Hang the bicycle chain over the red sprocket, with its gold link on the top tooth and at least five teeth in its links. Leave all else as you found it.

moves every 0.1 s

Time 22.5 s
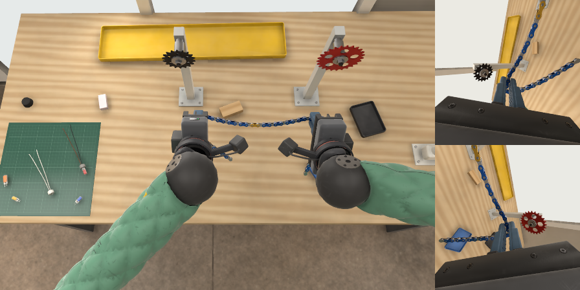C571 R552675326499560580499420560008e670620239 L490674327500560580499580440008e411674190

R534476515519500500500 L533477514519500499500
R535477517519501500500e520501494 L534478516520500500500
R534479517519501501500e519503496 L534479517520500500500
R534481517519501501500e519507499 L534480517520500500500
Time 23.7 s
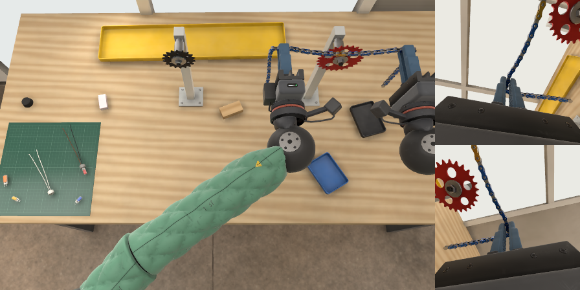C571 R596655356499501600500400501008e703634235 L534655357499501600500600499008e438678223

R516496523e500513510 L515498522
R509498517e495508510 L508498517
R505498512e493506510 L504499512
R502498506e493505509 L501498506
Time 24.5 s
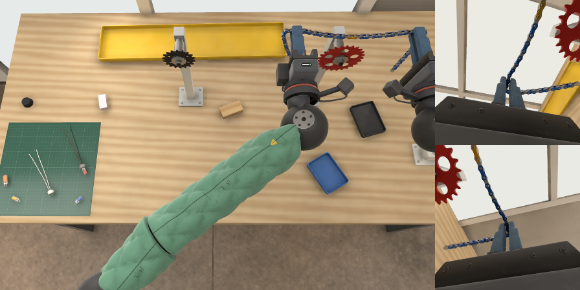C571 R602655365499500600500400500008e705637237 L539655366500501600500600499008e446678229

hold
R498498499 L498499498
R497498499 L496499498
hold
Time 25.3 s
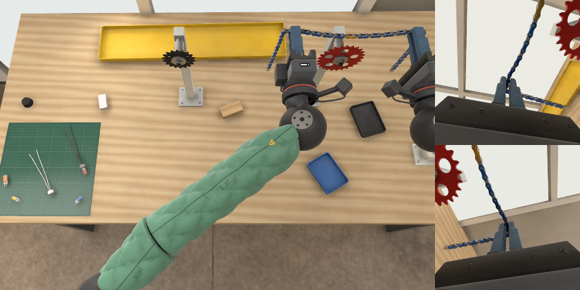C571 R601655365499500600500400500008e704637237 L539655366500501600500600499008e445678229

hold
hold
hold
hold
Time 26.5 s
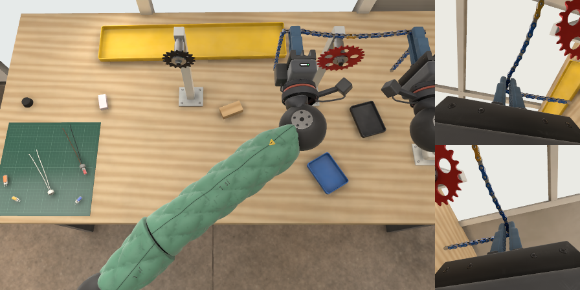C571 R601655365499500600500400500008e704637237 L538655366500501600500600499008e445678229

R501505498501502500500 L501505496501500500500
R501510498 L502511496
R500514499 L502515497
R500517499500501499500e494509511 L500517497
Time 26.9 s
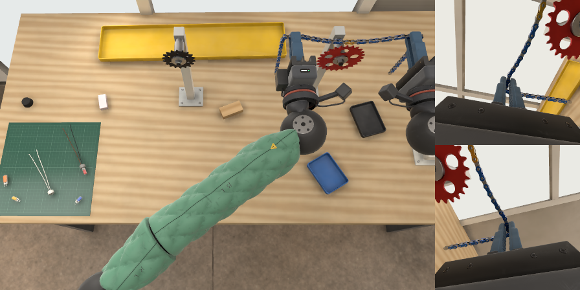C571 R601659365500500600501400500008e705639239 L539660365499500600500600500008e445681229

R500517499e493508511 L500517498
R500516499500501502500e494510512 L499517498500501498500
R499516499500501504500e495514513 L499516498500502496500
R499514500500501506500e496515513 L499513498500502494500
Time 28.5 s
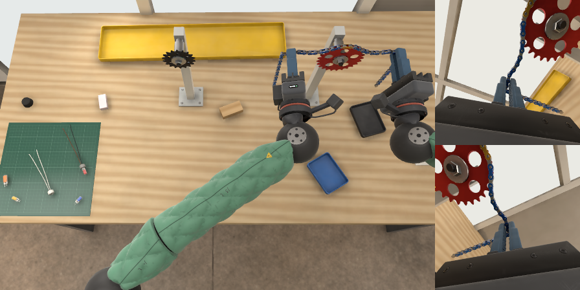C571 R600674365501501600525403500008e706650245 L541675365501500600525597499008e444697232

R494514499501500518500 L504513498500500482500
R493513499500500518500e496521514 L505513499500500482500
R492511499500500517500e493514512 L506512499501500482500
R492510499501500517500e488503509 L507511499501500482500
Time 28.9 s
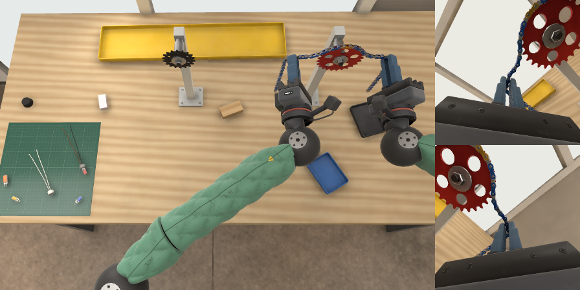C571 R598681365501501600549413500008e706657249 L543681365501500600549587499008e446708234

R491510499501500517500e483493507 L508510499500500483500
R490509499500500518500e481490506 L508509498500500482500
R490507499500500518500e481492507 L508508498500500482500
R490507499500500518500e482495507 L509508499500500482500
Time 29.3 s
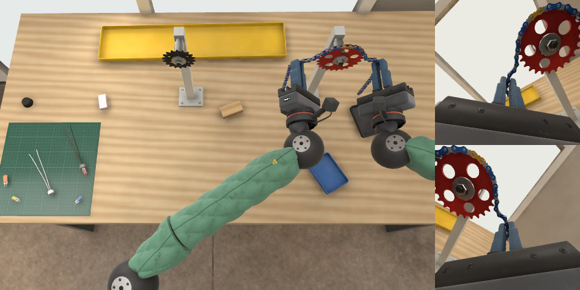C571 R594685365501500600570428500008e701653250 L546685365500500600570571500008e450718236

R490506499500500517500e482497508 L509506499500501483500
R490506499500500517500e484499508 L508506499500501483500
R490504499500500517500e485502509 L508504498500500483500
R491502499500500514500e488504509 L507503498500500486500
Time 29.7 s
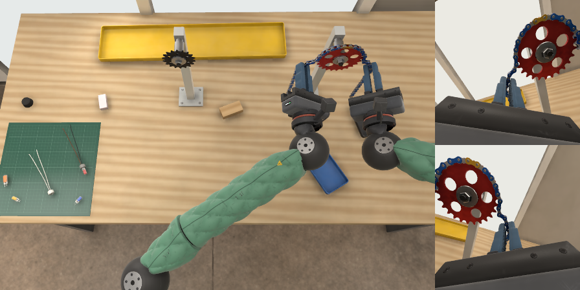C571 R590688365501501600585448500008e696650251 L550688365501500600585552499008e455728238

R494501499501500510500e490505508 L505502499500500490500
R496500499501500505500e492504506 L502499499500500494500
R498499499
L499498498
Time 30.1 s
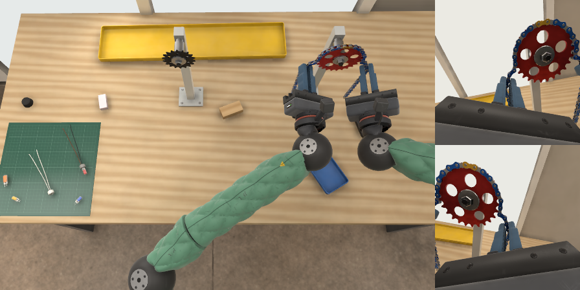C571 R589689365501500600590456499008e695650252 L552689365501500600590543499008e457732239

R499497498500500500500
hold
hold
R499498499
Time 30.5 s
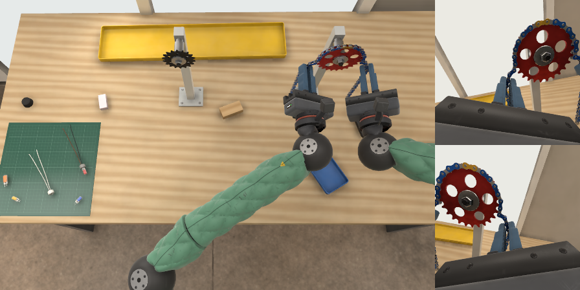C571 R589689365501501600590456500008e695650252 L552689365501500600590543499008e457732239

L499498499
hold
L500497499
hold
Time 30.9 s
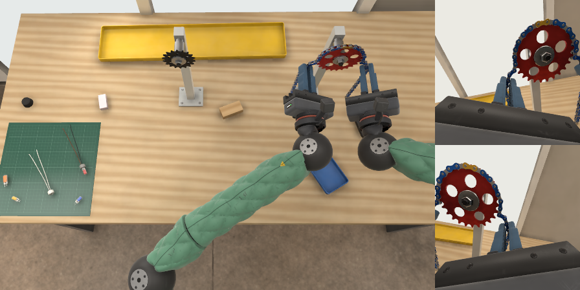C571 R589689365501501600590456500008e695650252 L552689365501500600590543499008e457732239

hold
hold
hold
R499498499500499500532 L499499499500500500532
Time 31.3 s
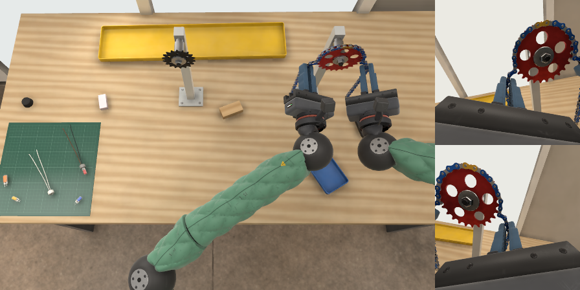C571 R589689365501501600590456500008e695650252 L552689365501500600590543499008e457731239

hold
hold
hold
hold
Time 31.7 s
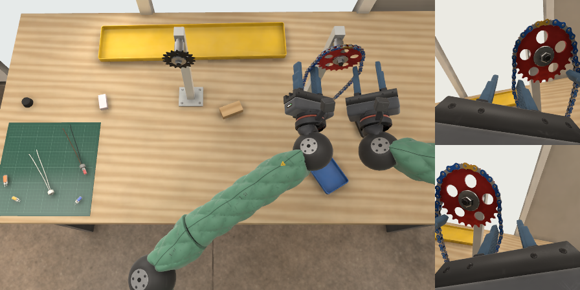C571 R589689365500501600590456500040e695651252 L552689365501500600590543499040e457732239

hold
hold
hold
R499498494 L499498495
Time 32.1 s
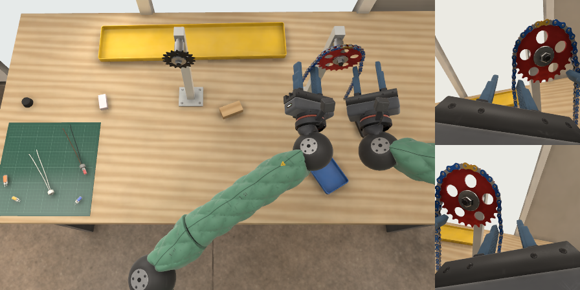C571 R589689365500501600590456500040e695651252 L552689365501500600590543499040e457731239

R499498487 L499498488
R501498478e501500500 L498498478
R503498470e505498497 L497497469
R504497465e508499495 L494497464
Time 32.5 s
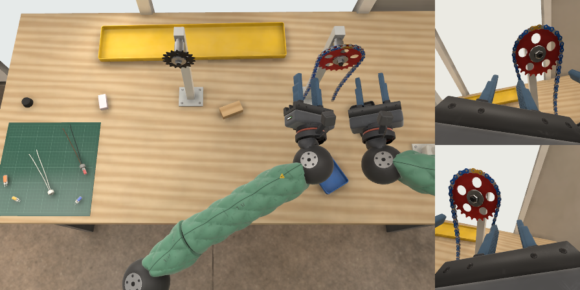C571 R590689356500500600590456500040e698649249 L551689356501500600590544499040e453733236

R506499463e509501495 L492498463
R505499467e508501496 L493499467
R503498475e504501498 L495499476
R501499484 L498500485
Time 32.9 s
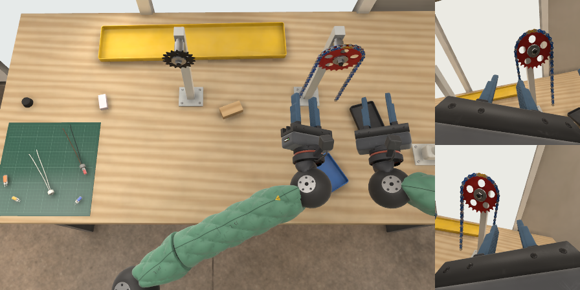C571 R592689343500501600590456500040e704648245 L549689344501500600590543499040e447734232

L498499492
hold
hold
hold
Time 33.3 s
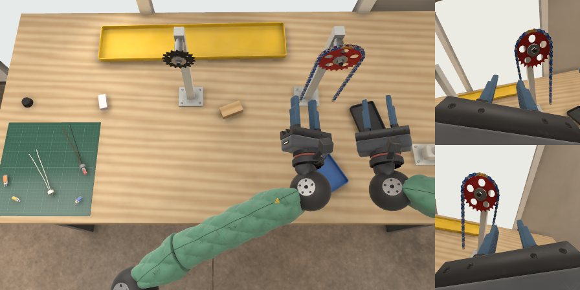C571 R592689343500501600590456500040e704648245 L549689343501500600590543499040e446735231

hold
hold
hold
hold
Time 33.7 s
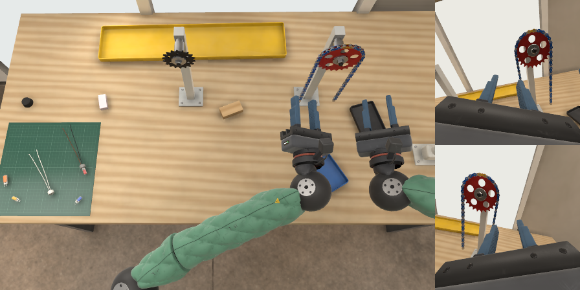C571 R592689343500501600590456500040e704648245 L549689343501500600590543499040e446735231

hold
hold
hold
hold
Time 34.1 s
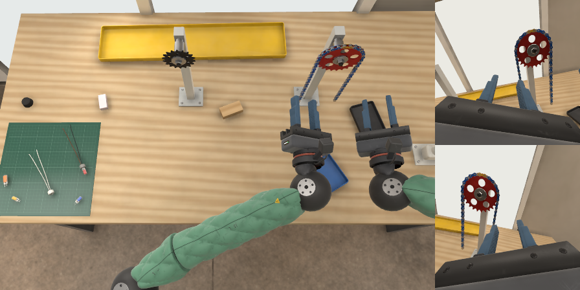C571 R592689343500501600590456500040e704648245 L549689343501500600590543499040e446735231

hold
hold
hold
hold
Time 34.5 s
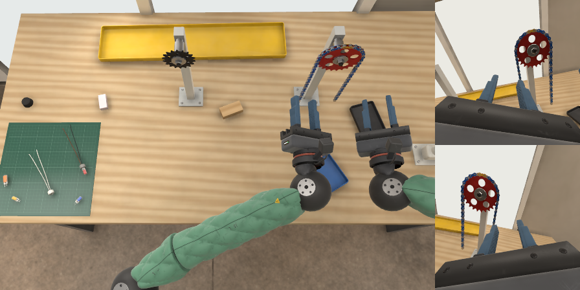C571 R592689343500501600590456500040e704648245 L549689343501500600590543499040e446735232

done
